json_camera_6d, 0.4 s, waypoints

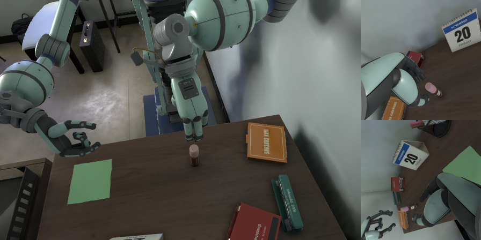R -218 40 525, 98 -17 2, 17 97 17, 18, tips 15 24 124, 16 70 125, 6 44 74, -10 41 66. L 18 18 519, 7 57 82, -36 -75 55, 35, tips 14 -23 124, 24 -72 126, 6 -73 127, -10 -41 66. Camera 598, -7 -57 -82
{"right": {"position": [-0.218, 0.040, 0.525], "rotation": [0.052, 0.167, -0.985, 0.166, 0.971, 0.173], "gripper": 0.018, "thumb": [0.015, 0.024, 0.124], "index": [0.016, 0.070, 0.125], "middle": [0.006, 0.044, 0.074], "ring": [-0.010, 0.041, 0.066]}, "left": {"position": [0.018, 0.018, 0.519], "rotation": [-0.931, 0.333, -0.150, -0.358, -0.752, 0.554], "gripper": 0.035, "thumb": [0.014, -0.023, 0.124], "index": [0.024, -0.072, 0.126], "middle": [0.006, -0.073, 0.127], "ring": [-0.010, -0.041, 0.066]}}

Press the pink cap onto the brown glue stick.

{"right": {"position": [-0.218, 0.041, 0.526], "rotation": [0.052, 0.167, -0.985, 0.166, 0.971, 0.174], "gripper": 0.019, "thumb": [0.016, 0.024, 0.124], "index": [0.016, 0.070, 0.125], "middle": [0.006, 0.044, 0.075], "ring": [-0.010, 0.040, 0.065]}, "left": {"position": [-0.011, -0.013, 0.508], "rotation": [-0.931, 0.334, -0.149, -0.359, -0.754, 0.551], "gripper": 0.033, "thumb": [0.015, -0.023, 0.124], "index": [0.024, -0.071, 0.125], "middle": [0.007, -0.072, 0.126], "ring": [-0.010, -0.041, 0.066]}}
